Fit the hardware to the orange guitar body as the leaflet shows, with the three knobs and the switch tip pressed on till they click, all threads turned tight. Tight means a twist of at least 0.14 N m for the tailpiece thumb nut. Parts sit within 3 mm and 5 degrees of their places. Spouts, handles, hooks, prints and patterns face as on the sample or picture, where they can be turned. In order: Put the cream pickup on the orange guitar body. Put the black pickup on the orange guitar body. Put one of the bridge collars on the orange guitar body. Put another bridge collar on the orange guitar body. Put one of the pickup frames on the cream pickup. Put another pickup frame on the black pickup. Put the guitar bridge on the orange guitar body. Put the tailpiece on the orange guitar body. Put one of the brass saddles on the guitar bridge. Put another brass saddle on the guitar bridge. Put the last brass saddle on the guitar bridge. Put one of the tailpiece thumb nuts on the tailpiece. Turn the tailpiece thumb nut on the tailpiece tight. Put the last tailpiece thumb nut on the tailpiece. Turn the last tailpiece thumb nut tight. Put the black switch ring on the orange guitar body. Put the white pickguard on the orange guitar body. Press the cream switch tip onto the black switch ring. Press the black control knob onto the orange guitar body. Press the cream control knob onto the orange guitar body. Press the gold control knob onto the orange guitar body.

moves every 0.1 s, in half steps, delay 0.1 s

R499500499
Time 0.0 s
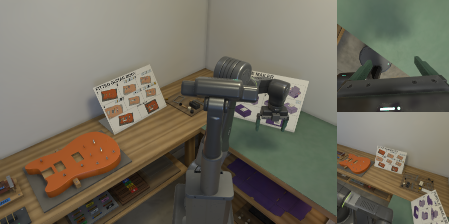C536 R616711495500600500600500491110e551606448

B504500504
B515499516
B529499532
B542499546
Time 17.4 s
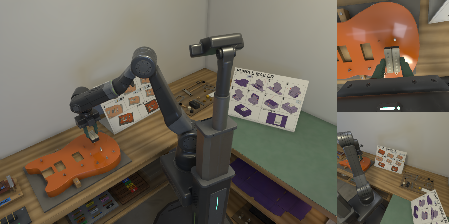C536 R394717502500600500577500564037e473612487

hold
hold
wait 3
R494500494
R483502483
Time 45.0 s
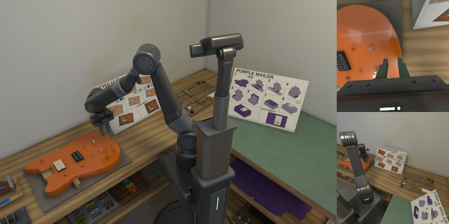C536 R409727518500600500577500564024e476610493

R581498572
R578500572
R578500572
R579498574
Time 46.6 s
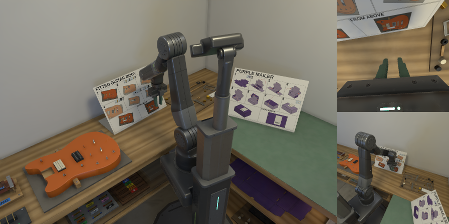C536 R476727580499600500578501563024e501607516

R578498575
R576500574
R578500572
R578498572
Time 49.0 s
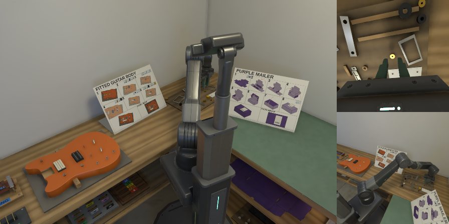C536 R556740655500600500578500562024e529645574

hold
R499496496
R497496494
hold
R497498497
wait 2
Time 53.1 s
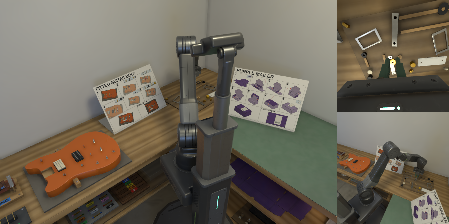C536 R530727632500600500578500562014e517624554

R417498428
R418498426
R418498426
R418498429
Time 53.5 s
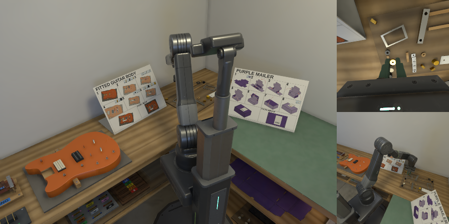C536 R512727616500600500578500562014e510616541

R418498429
R419500428
R419500428
R419498428
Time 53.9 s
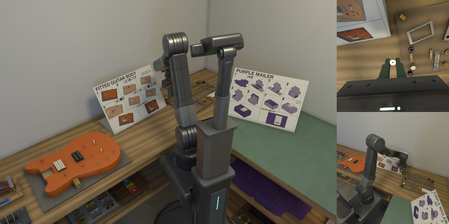C536 R494727601500600500578500562014e504611530

R418498429
R418498429
R419498428
R419498428
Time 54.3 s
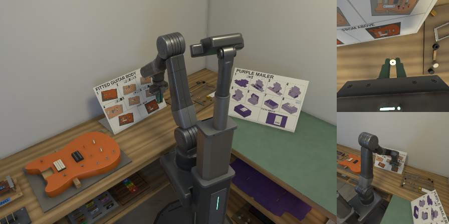C536 R476727585501600500578499562014e499608520

R418500429
R418500429
R419500428
R418498429
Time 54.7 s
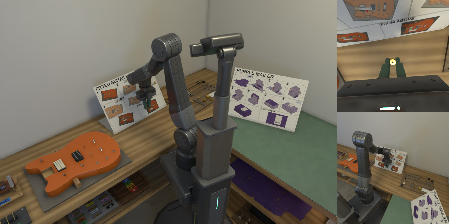C536 R458727570501600500578499562014e495607512

R418498429
R419500431
R419500431
R416500430
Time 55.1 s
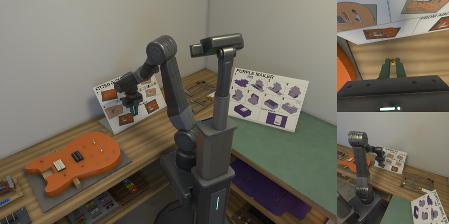C536 R440727554500600500578499562014e490607506

R418500429
R419500431
R418498432
R416498430
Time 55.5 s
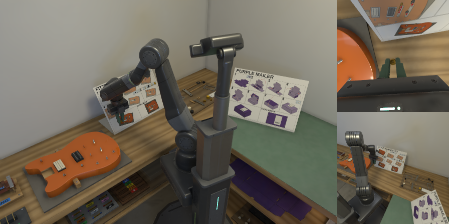C536 R421727539500600500578499562014e482609501

R418500429
R419500431
R419498431
R419498431
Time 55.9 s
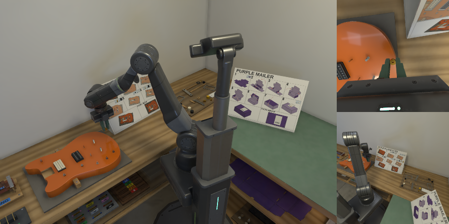C536 R403727523501600500578499562014e473612496

R421500429
R424506432
R428516436
R440524449
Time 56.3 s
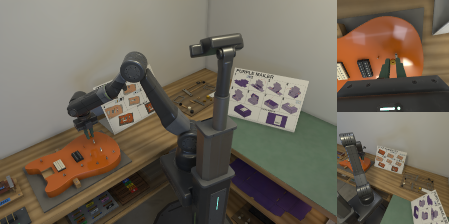C536 R385728508500600500578499562014e462617490

R464524468
R486518486
hold
R500500500
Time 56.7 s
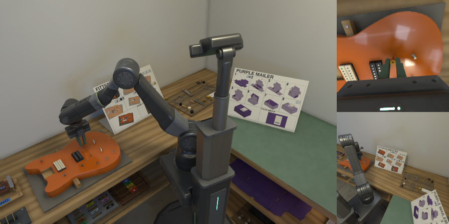C536 R378733502500600500578500562014e454623487

hold
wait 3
R506498503
hold
hold
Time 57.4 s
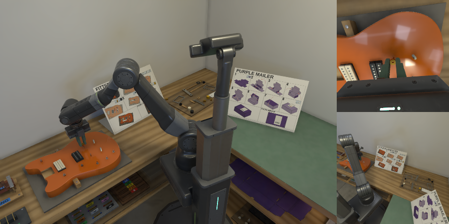C536 R378733502500600500578500562014e454623487

hold
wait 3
R501500501
R503504500
R503508500
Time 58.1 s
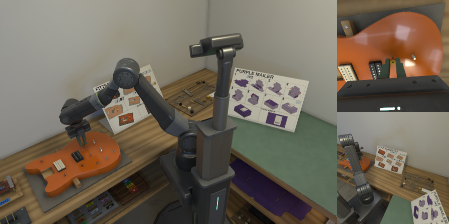C536 R378733502500600500578500562014e454623487

R503508500
R503508500
R503508500
R503510500
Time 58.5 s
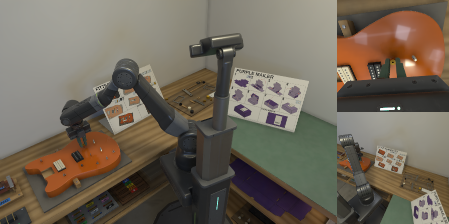C536 R378735502500600500578500562014e453623487

R503510500
R500508500
R500508500
R503508500
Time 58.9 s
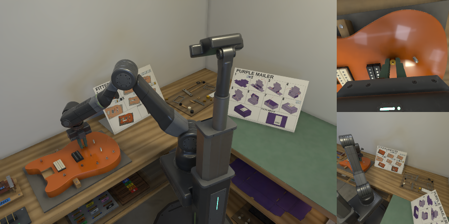C536 R378738502500600500578500562014e452624487

R503508500
R503506500
hold
hold
R501500501500500500510
R501500501500500500509
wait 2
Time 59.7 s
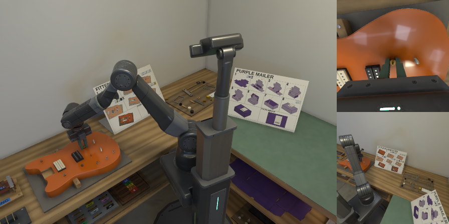C536 R378739502500600500578500562014e451625487

hold
hold
R501490499
R501474499
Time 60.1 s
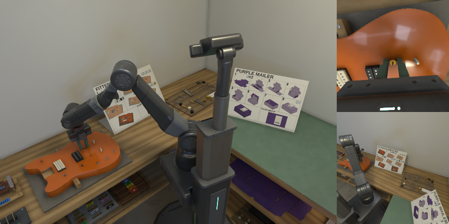C536 R378739502500600500578500562023e451625487

R503454500
R504440501
R513448510500502500500
R525474526500504500500
